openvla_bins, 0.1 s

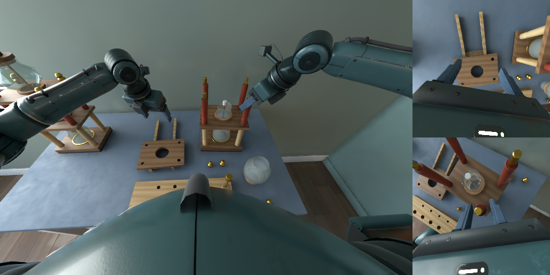R 140 -113 465, -35 28 89, 72 -53 45, 38. L -183 -78 514, 6 43 90, 97 18 -15, 84. Base. Head -3 50. Camera 534, 0 -64 -77

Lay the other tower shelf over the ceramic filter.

128 125 125 128 128 128 96 119 140 131 128 121 120 196 128 128 128 128 128
